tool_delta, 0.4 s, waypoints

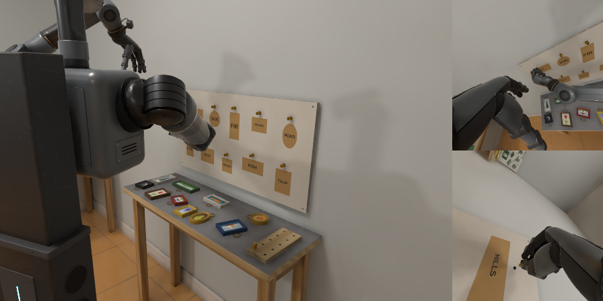R -198 176 1487, 64 -3 77, -72 -37 59, 0, tips 16 41 123, 25 58 124, 6 56 124, -14 43 56. L -369 11 1239, 0 100 0, -34 0 -94, 96, tips 17 13 122, 29 -106 123, 6 -107 125, -18 -107 121. Base. Camera 596, 1 26 96, 100 -2 0

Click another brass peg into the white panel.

R500501503499500500500t507537479i498477489m500480488r500500500 L501500500 B500500500
